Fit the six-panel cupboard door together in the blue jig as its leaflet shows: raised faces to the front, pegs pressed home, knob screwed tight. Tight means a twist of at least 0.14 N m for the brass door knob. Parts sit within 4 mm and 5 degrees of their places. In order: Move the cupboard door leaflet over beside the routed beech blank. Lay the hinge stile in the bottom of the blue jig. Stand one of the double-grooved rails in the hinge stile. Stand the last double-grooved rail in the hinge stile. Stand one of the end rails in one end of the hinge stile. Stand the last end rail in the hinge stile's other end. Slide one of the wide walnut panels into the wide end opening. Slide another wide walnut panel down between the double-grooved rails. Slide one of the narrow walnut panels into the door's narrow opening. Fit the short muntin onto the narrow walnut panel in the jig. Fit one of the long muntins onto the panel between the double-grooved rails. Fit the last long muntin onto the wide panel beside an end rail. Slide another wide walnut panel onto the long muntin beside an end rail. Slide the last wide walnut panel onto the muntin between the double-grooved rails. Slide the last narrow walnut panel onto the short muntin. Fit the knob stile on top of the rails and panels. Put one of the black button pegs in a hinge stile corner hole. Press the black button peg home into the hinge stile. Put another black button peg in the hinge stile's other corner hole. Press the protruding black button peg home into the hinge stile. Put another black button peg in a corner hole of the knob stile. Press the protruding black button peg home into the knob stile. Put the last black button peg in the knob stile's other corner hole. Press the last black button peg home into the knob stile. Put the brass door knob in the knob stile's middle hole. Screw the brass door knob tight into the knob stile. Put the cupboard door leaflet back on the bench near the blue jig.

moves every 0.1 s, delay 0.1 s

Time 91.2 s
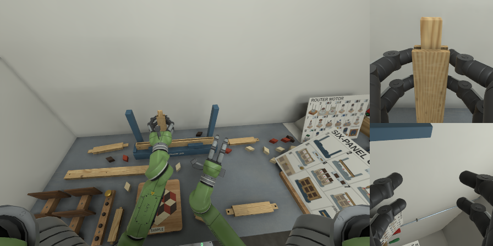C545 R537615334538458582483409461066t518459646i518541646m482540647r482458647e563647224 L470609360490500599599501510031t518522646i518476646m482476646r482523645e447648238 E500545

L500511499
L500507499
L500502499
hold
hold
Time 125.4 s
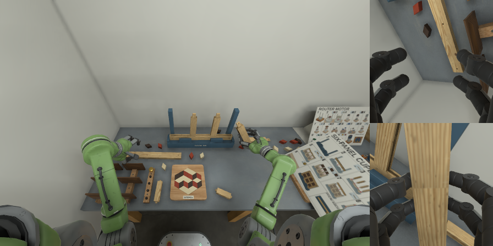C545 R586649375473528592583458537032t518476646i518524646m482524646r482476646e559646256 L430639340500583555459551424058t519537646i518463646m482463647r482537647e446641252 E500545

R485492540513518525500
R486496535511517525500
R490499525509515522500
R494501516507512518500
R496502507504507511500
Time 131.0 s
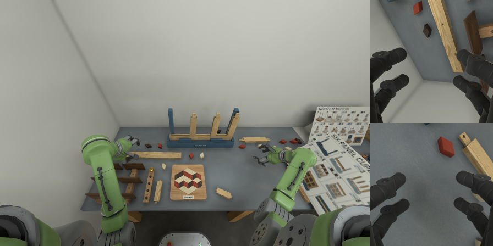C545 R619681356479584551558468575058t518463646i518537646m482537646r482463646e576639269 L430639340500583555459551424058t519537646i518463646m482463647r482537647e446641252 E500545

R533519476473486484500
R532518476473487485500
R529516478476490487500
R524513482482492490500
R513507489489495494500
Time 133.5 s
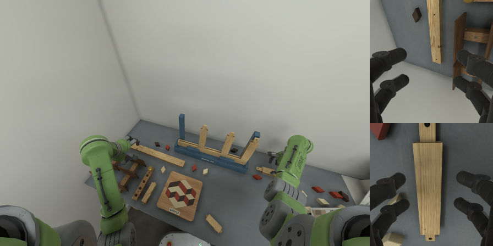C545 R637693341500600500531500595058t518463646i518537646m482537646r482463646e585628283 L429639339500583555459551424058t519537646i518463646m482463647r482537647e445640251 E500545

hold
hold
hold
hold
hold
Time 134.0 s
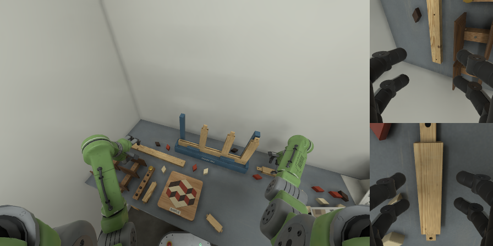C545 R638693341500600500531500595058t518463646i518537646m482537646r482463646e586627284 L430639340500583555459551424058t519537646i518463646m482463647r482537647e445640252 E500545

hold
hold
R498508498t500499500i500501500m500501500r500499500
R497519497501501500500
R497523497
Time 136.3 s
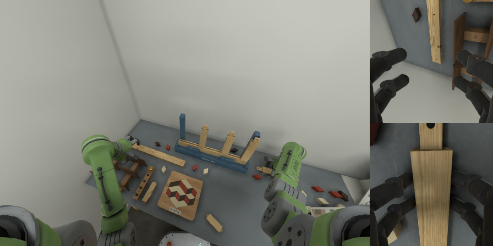C545 R638705340500600501532499595038t518473647i518527647m482528647r482472647e586629284 L430639340500583555459551424058t519537646i518463646m482463647r482537647e445640252 E500545

Rt500501500m500499500r500502500
Rt500511496i500484494m500485495r500515495
Rt500521492i500469487m500470488r500529488
Rt500528487i500459480m500460480r500538481
Ri500461481
Rm500463482
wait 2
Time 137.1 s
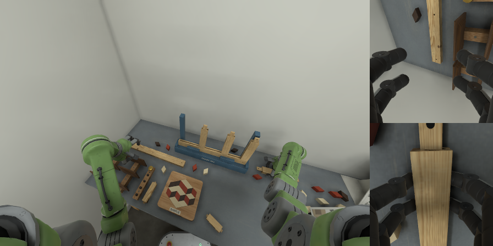C545 R638705340500600501532499595032t518477646i518524646m482524646r482476646e586629284 L430639340500583555459551424058t519537646i518463646m482463647r482537647e445640252 E500545

hold
hold
R499497499
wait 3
R499490499
R499480499500500499500
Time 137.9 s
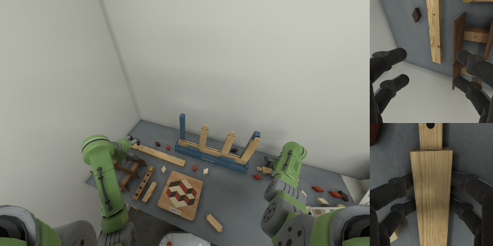C545 R637705340500600501532500595032t518477646i518524646m482524646r482476646e586629284 L430639340500583555459551424058t519537646i518463646m482463647r482537647e445640252 E500545

R497471496499497495500
R492467493498492490500
R485466487498487484500
R479465482497482478500
R473464479496480476500
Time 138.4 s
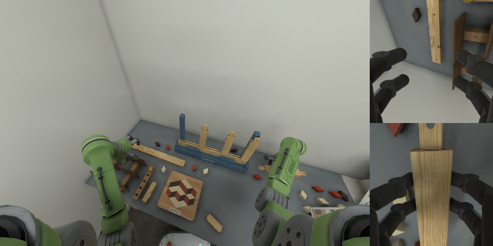C545 R634689336518598500518496598031t518477646i518524646m482524646r482476646e577635278 L430639340500583555459551424058t519537646i518463646m482463647r482537647e445640252 E500545

R471463479495480475500
R469464481494480475500
R468465482494481475500
R467465484494481475500
R466465486493480475500
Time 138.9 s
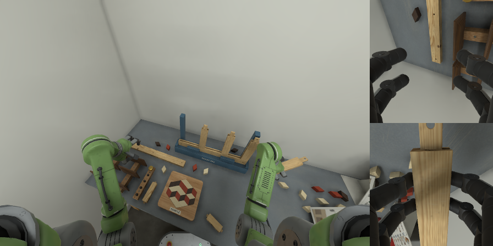C545 R620669327559581507481505598032t518477646i518524646m482524646r482476646e556645259 L430639340500583555459551424058t519537646i518463646m482463647r482537647e446640252 E500545

R465466488492480475500
R464467490491481475500
R462469493491481475500
R462471495491481475500
R461472498490482475500
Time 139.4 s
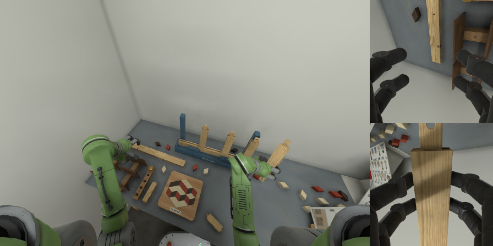C545 R602651323583550524456533584032t518477646i518524646m482524646r482476646e548648238 L430639340500583555459551424058t519537646i518463646m482463647r482537647e446641253 E500545

R460473500489482475500
R460475502488482475500
R460477505487483474500
R459479507487484474500
R457480509486484475500
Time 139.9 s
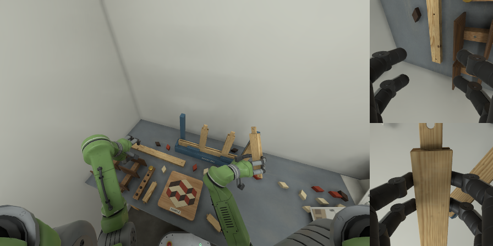C545 R581637325588518544457569558032t518477646i518524646m482524646r482476646e553647229 L430639341500583555459551424058t519537646i518463646m482463647r482537647e446641253 E500545

R457482512485485475500
R457484514485486474500
R457487516485487474500
R456489518484488474500e496504512
R456490520484488474500e493504513
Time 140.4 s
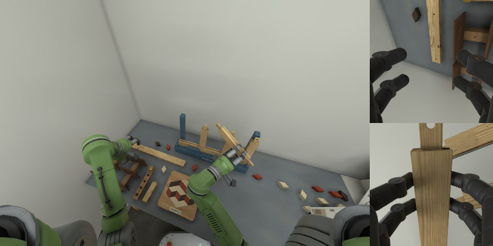C545 R558628332577495563484595527032t518477646i518524646m482524646r482477646e555647232 L430639340500583555459551424058t519537646i518463646m482463647r482537647e446640253 E500545

R456492522483489474500e492502513
R456495524483490474500e489500514
R456497525483490473500e487500515
R456499526482491473500e486501516
R457501527482492473500
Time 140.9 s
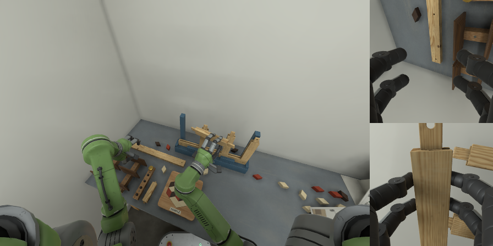C545 R535624345560485579528596497032t518477646i518524646m482524646r482477646e550648240 L430639340500583555459551424058t519537646i518463646m482463647r482537647e446640253 E500545

R457504528482493473500
R458506529482494473500
R458508529482494473500
R459510530482494473500
R460512531483495473500
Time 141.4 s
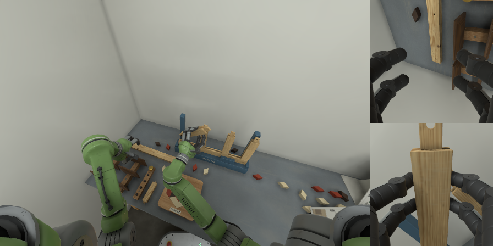C545 R512627360544487589571566474032t518477646i518524646m482524646r482477646e540647250 L430639340500583555459551424058t519537646i518463646m482463647r482537647e446640252 E500545

R462513531483496473500
R464515531482496473500
R467517530482496474500
R474516525485497477500
R482513519488497481500
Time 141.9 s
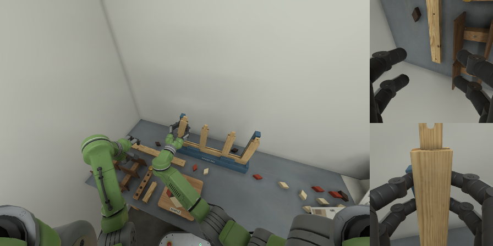C545 R493636377536496593592516465032t518477646i518524646m482524646r482477646e527642263 L430639340500583555459551424058t519537646i518463646m482463647r482537647e446640252 E500545

R491507510493498489500
R498502503
hold
hold
hold
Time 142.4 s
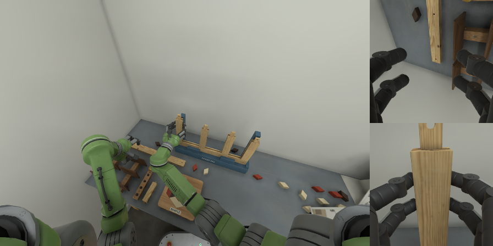C545 R490639381534499594594500466032t518477646i518524646m482524646r482477646e523639267 L430639340500583555459551424058t519537646i518463646m482463647r482537647e446640252 E500545

hold
R501500499
R502500499
hold
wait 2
R504503505
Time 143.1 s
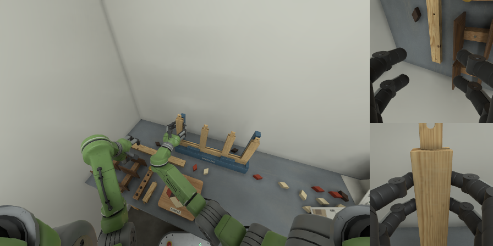C545 R490639381534500594594500466032t518477646i518524646m482524646r482476646e523639267 L430639340500583555459551424058t519537646i518463646m482463647r482537647e446640252 E500545

R507507510500501500500
R506508510
R504507505500501500500i500462482m500462481r500536483
R502506501
R502506499
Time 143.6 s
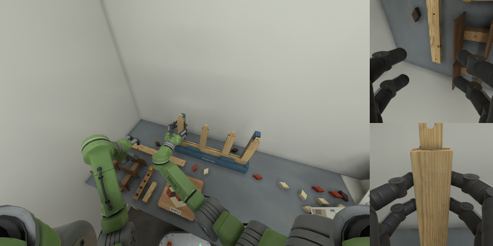C545 R492642385535499594594500465032t518477646i518524646m482524646r482476646e522639269 L430639340500583555459551424058t519537646i518463646m482463647r482537647e446640252 E500545

R501504498
hold
hold
hold
R501508499
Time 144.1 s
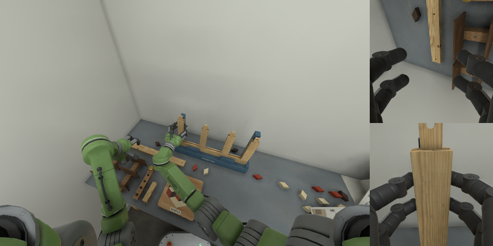C545 R492644385535499594594500465031t518477646i518524646m482524646r482476646e522639270 L430639340500583555459551424058t519537646i518463646m482463647r482537647e446640252 E500545

R501515499499501500500
R501516499
R500511499
R501506498
hold
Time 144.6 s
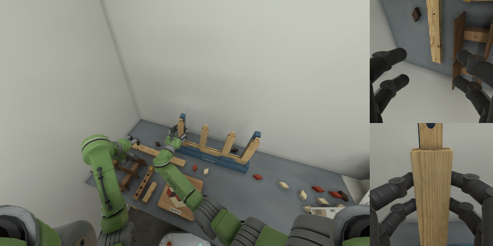C545 R492651385536500593593499464031t518477646i518524646m482524646r482476646e521639270 L430639340500583555459551424058t519537646i518463646m482463647r482537647e446640252 E500545

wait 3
R501500499t500520492i500470488m500470487r500528488
Rt500507498i500489497m500489497r500510497
Rt500499500i500501500m500501500r500499500
Rt500499500r500499500
Rt500499500i500501500m500502500r500499500
Rt500498500i500501500m500501500r500499500
Rt500495500i500505500m500505500r500495500
Rt500489500i500511500m500511500r500488500
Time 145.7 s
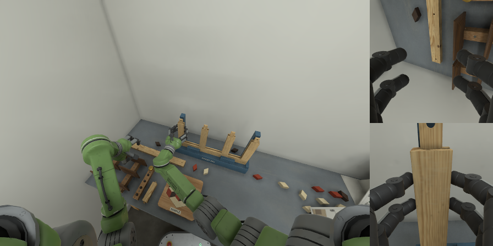C545 R492651385536500593593499464038t518474646i518527646m482527646r482474646e521639271 L430639340500583555459551424058t519537646i518463646m482463647r482537647e446640252 E500545

Rt500491500m500510500r500490500
Ri500506500m500506500
hold
hold
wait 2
R496498486 L499501499t500495500i500505500m500505500r500495500
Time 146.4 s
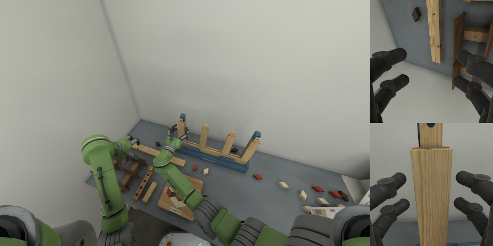C545 R492651385536500593593499464057t518463646i518537646m482537647r482463646e521639271 L430639340500583555459551424058t519537646i518463646m482463647r482537647e446640252 E500545

R491497473501500501500 L496503500499500500500
R490497467503502504500 L493504500498500500500t500495500i500505500m500505500r500495500
R492496470505505508500 L492504500498500500500t500495500i500505500m500505500r500495500
R498496477509509515500 L491506500498499500500t500495500i500505500m500505500r500495500
R505496484512512522500 L490507501497499500500t500499500i500502500m500502500r500498500
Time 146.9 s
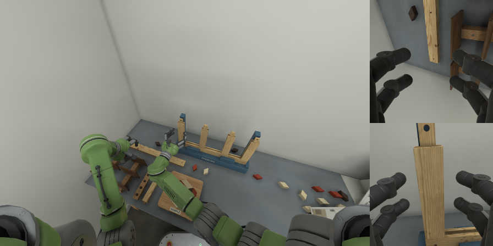C545 R488650374538499592592506462057t518463646i518537646m482537647r482463646e521641265 L428641341501584554459549423047t519531646i518468647m482469647r482532647e445640254 E500545

R511496487514514525500 L489508501497500500500t500494499i500510498m500510498r500490498
R515495487514515525500 L488508501497500500500t500499500i500502500m500502500r500498500
R519493485514515525500 L488508501496499500500t500495500i500507499m500507499r500493499
R523491484514515526500 L488508500496499500500t500501501i500497501m500497501r500502501
R527491484514515526500 L488508500496499500500
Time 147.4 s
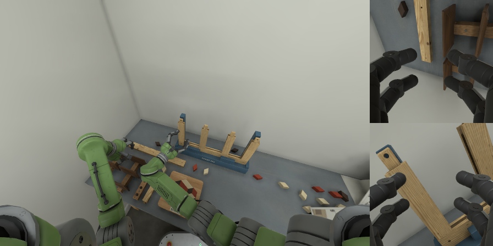C545 R494648365559500580569552450057t518463646i518537646m482537647r482463646e517639267 L421646341501588548460544420035t519526646i518475646m482475646r482525646e444640256 E500545

R529490485514515526500 L487508501496499501500i500497501
R531490485514515525500 L487508501496500501500t500501500r500502500
R534489485514515526500 L487509501496500500500
R536489486513515526500 L487509501496499500500
R537488486513515526500 L487508502496499500500
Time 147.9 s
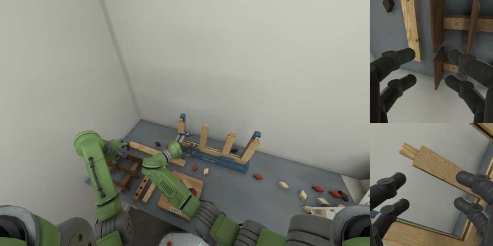C545 R509644357575514565523586455057t518463646i518537646m482537647r482463646e521640266 L414651342500591541461538416038t519527647i518473647m482473647r482527647e441639260 E500545

R539488486514515525500 L488508501496499500500
R540488487514514526500 L487508501496499500500
R541488488513514526500 L487508501496499500500
R542488488513514526500 L487507501497500500500
R542488489513514526500 L487508501497500501500
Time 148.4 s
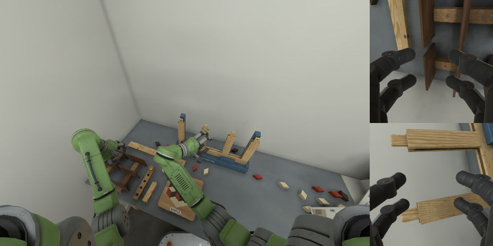C545 R529638350577537552470593478057t518463646i518537646m482537647r482463646e529642264 L406656343501594534463532413038t519527647i518473647m482473647r482527646e437637264 E500545

R542488489513514526500 L487508501496499501500
R542489490513513526500 L487508501496499500500
R541490490513513526500 L487508501496499500500
R540490491513513526500e515499499 L487508501497499500500
R540490491513512526500e516499500 L487508501497500500500
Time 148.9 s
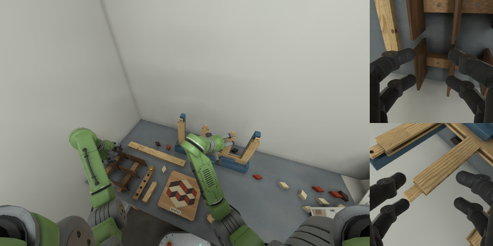C545 R550634345565560546428569510057t518463646i518537646m482537647r482463646e538642261 L399661344501596527463525410038t519527647i518473647m482473647r482527646e433636268 E500545

R538491491512512526500e516497498 L487508501496500500500
R537492492512511526500e517496497 L486507501496499501500
R535493493513511526500 L486508501497499501500
R534494493513511526500 L487508501497500500500
R532494493513511526500 L487507501497500500500
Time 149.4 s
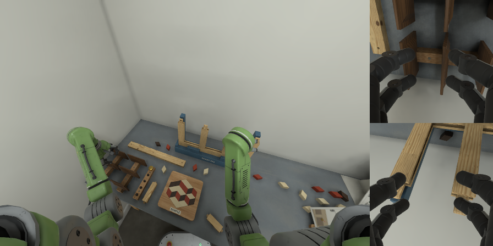C545 R569630342541576551411522539057t518463646i518537646m482537647r482463646e547641259 L391666345500598520464519409038t519527647i518473647m482473647r482527646e429635273 E500545

R531495493513511526500 L486508501497499501500
R529497493513510527500 L486509501496499501500
R527498493513510527500 L487508501496499500500
R525499493514510526500 L487508501496499500500
R523500494514510526500 L487508501496500500500
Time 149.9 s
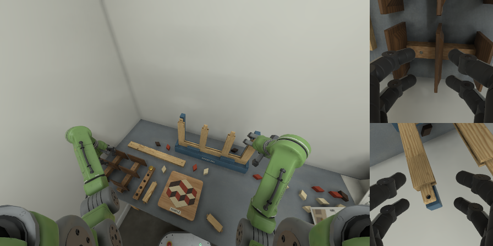C545 R584628339514576564423468555057t518463646i518537646m482537647r482463646e554638254 L383671346501599513465513407038t519527647i518473647m482473647r482527646e424632277 E500545

R521501494514510526500 L488508501497500500500
R519502494514509526500e501507490 L490507500497499500500e496497504
R517504493514509526500 L492507500496499501500
R517503493513509526500 L492506501496500501500
R514503494512508522500 L494506501497500500500
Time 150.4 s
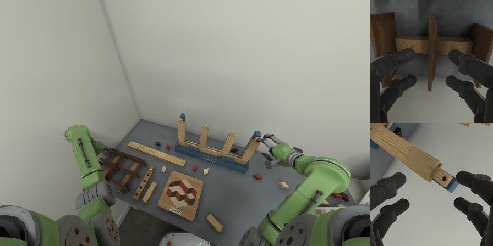C545 R594628337493559580460424552057t518463646i518537646m482537647r482463646e555641247 L377675347501600506466506406038t519527647i518473647m482473647r482527646e420629282 E500545

R511504495510506517500 L496505500497499500500
R506502497506504510500
L500500499
hold
hold
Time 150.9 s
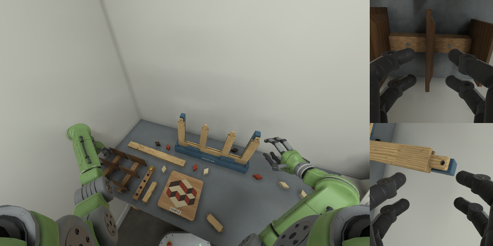C545 R599629336487544589487411543057t518463646i518537646m482537647r482463646e553642244 L375678347501600502467502406038t519527647i518473647m482473647r482527646e418628284 E500545

L502508499
L504516500
L503520500
L501520500500501501500
L501520500
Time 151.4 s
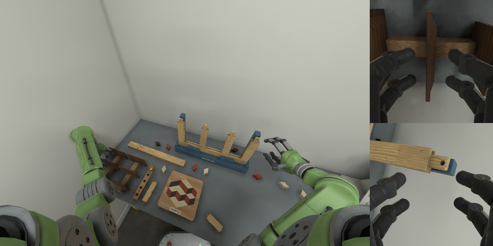C545 R598629336487544589486411543057t518463646i518537646m482537647r482463646e552642244 L376683348501600501467502406038t519527647i518473647m482473647r482527646e419629284 E500545

L501518499
L501514499
L501511499
L501506499
hold
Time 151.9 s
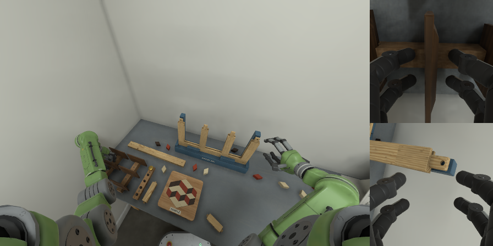C545 R598629336487544589486411543057t518463646i518537646m482537647r482463646e552642244 L376693348500600501466501406038t519527647i518473647m482473647r482527646e420631284 E500545

L500499499
hold
Lt500497500i500503500m500503500r500498500
Lt500495500i500506500m500505500r500495500
Lt500495500m500505500
Lt500495500i500506500m500505500r500495500
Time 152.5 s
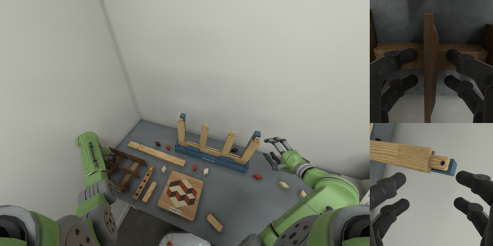C545 R598629336487544589486411543057t518463646i518537646m482537647r482463646e552642244 L376693348500600501466501406031t519523647i518477647m482476647r482524646e420631283 E500545

Lt500495500i500506500m500505500r500495500
Lt500495500i500506500m500505500r500495500
Lt500495500i500506500m500505500r500495500
Lt500495500i500506500m500505500r500495500
Lt500495500i500506500m500505500r500495500
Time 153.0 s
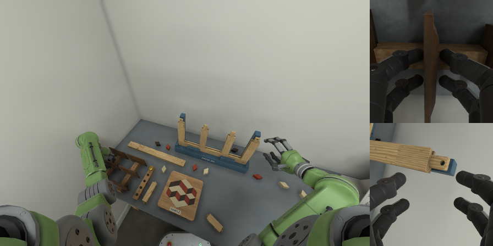C545 R598629336487544589486411543057t518463646i518537646m482537647r482463646e552642244 L376693348500600501466501406015t519516647i518485647m482483647r482517646e420631283 E500545

Lt500495500i500506500m500505500r500495500
Lt500499500i500500499m500505500r500495500
Li500500499m500503500r500495500
Lt500493497i500511495m500509496r500492497
Lt500487494i500521491m500517492r500485492
Lt500482491i500527487m500524487r500478488
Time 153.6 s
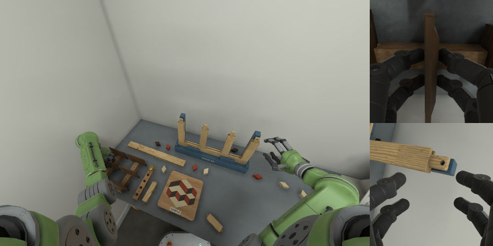C545 R598629336487544589486411543057t518463646i518537646m482537647r482463646e552642244 L376693348500600501466501406010t519513647i518487647m482487647r482513647e420631284 E500545

Lt500483492i500525488
Lm500522489
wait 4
L501498499
hold
hold
L500498499
hold
L500497499
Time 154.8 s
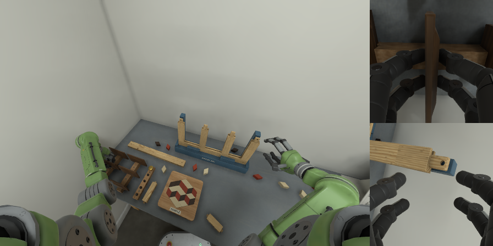C545 R598629336487544589486411543057t518463646i518537646m482537647r482463646e552642244 L376693348500600501466501406007t519512646i518489646m482489646r482512646e420631283 E500545

L501488498
L501478498
L500472498
L501469500
Re500499500 L504464506501499501500e499493507
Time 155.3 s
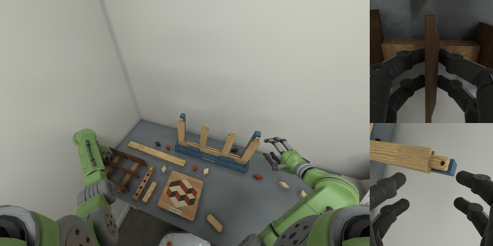C545 R598629336487544589486411543057t518463646i518537646m482537647r482463646e553642244 L376685347500600502466502406007t519512646i518489646m482489646r482512646e420630283 E500545

L508460513502498503500e502491509
Re502500501 L513458520502498504500e504487513
L518457524502499503500e505483516
L524459524502499502500e507484517
L527459522503499502500
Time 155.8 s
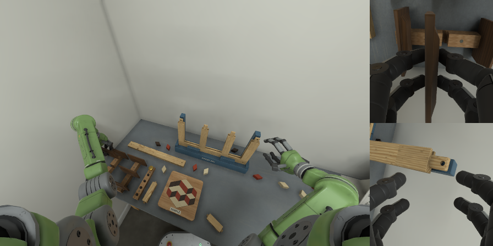C545 R598629336487544589486411543057t518463646i518537646m482537647r482463646e553642244 L381665356495600505468503405007t519512646i518489646m482489646r482512646e421625289 E500545

L530461519503499501500
L533462516503499500500
L536464514503499500500
L540467512503500499500
L543470509503500499500
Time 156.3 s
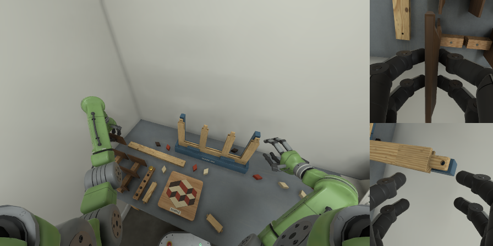C545 R598629336487544589486411543057t518463646i518537646m482537647r482463646e552642244 L397646366492599510470508405007t519512646i518489646m482489646r482512646e428616295 E500545

L544472507503500499500
L545474505503500499500
L547476503504500498500i500523489
L548479502504500498500
L548480501503500498500
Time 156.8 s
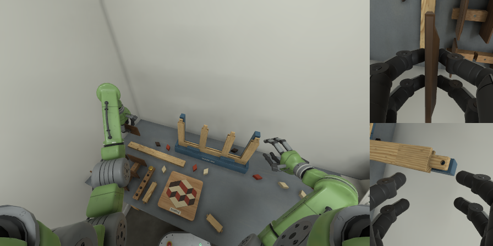C545 R598630336487544589486411543057t518463646i518537646m482537647r482463646e552642244 L421631371494598517470514406007t519512646i518489646m482489646r482512646e438608294 E500545

L549482500503500498500
L550484499503500497500
L550485498503500497500
L550486497503500497500
L551487497503501497500
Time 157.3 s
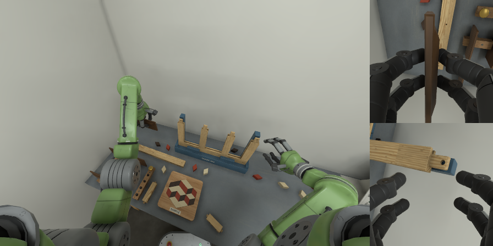C545 R598630336487544589486411543057t518463646i518537646m482537647r482463646e552642244 L447622371497597523471521407007t519512646i518488646m482489646r482512646e449603292 E500545

L551489497503501497500
L551490497504500497500
L551491497504500497500
L551492497504501497500
L552493497504501496500
